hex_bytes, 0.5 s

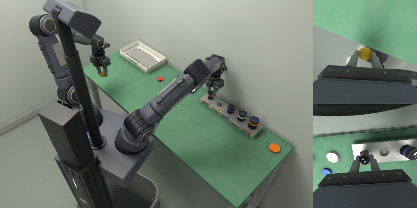R 292 1081 1130, 0 100 0, 66 0 -75, 29. L -339 1020 1253, 0 100 1, 86 1 -51, 38. Base. Camera 2002, -2 72 70, 100 2 0

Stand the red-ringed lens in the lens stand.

80080287C800800800FFF800800800800800800BDC800800800
